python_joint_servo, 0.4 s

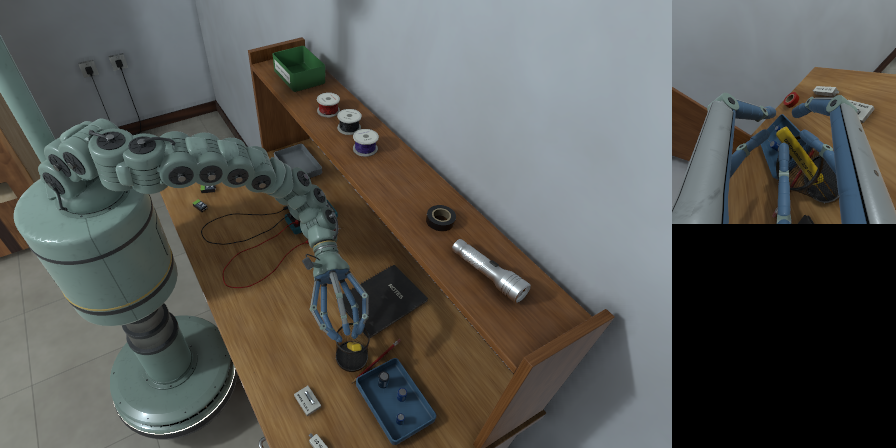R joints 56 33 -24 10 -78 28 -38, 432 -524 907, -24 -92 -31, 16 27 -95, 46, tips 0 -28 191, 27 -9 191, 17 24 191, -18 24 191, -26 -9 191. Torso joints 213. Camera 140 -1009 1861, 33 61 -72, 88 -48 0
arm.servo_j([0.982, 0.568, -0.418, 0.182, -1.353, 0.494, -0.657])
arm.gripper.move(0.046)
arm.move_thumb(0.000, -0.028, 0.191)
arm.move_index(0.027, -0.009, 0.191)
arm.move_middle(0.017, 0.024, 0.191)
arm.move_ring(-0.018, 0.024, 0.191)
arm.move_little(-0.026, -0.009, 0.191)
torso.move(0.213)

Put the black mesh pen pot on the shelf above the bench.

arm.servo_j([1.014, 0.500, -0.440, 0.199, -1.093, 0.438, -0.639])
arm.gripper.move(0.074)
arm.move_thumb(0.000, -0.046, 0.191)
arm.move_index(0.044, -0.014, 0.191)
arm.move_middle(0.027, 0.037, 0.191)
arm.move_ring(-0.027, 0.037, 0.191)
arm.move_little(-0.043, -0.014, 0.191)
